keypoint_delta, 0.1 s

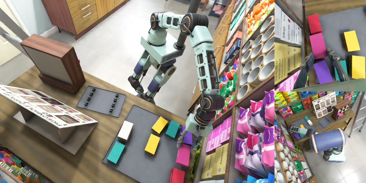R 293 719 182, -12 92 -36, -95 0 32, 52. Base. Camera 1656, 6 82 57, 100 -7 0

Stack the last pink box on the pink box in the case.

R466468523495500501504500499 B500500500
